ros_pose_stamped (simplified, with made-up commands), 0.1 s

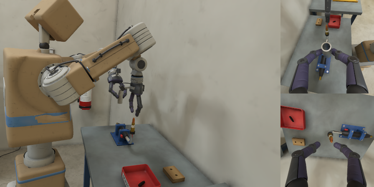R 406 -127 237, 4 1 -100, 15 99 1, 37, tips 0 -27 146, 0 26 147. L 425 58 267, -4 -71 -71, -100 5 0, 19, tips 0 17 145, 0 -18 145. Base. Camera -127 -883 537, 58 79 -22, 81 -57 10
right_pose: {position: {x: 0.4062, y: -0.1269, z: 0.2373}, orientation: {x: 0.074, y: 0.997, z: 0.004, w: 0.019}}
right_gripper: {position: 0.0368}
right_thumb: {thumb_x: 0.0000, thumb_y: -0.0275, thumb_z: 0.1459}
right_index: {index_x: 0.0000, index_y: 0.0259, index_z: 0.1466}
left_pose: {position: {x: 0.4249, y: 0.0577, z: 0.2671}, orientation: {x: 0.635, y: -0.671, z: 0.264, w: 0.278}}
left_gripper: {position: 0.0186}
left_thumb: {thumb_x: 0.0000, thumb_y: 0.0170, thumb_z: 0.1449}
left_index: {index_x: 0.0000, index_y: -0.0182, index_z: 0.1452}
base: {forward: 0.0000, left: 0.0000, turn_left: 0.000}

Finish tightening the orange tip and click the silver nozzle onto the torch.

right_pose: {position: {x: 0.3791, y: -0.1654, z: 0.2554}, orientation: {x: 0.074, y: 0.995, z: 0.010, w: 0.062}}
right_gripper: {position: 0.0593}
right_thumb: {thumb_x: 0.0000, thumb_y: -0.0387, thumb_z: 0.1457}
right_index: {index_x: 0.0000, index_y: 0.0376, index_z: 0.1464}
left_pose: {position: {x: 0.4245, y: 0.0523, z: 0.2669}, orientation: {x: 0.635, y: -0.671, z: 0.264, w: 0.277}}
left_gripper: {position: 0.0039}
left_thumb: {thumb_x: 0.0000, thumb_y: -0.0239, thumb_z: 0.1170}
left_index: {index_x: 0.0000, index_y: 0.0369, index_z: 0.0972}
base: {forward: 0.0001, left: 0.0001, turn_left: 0.000}
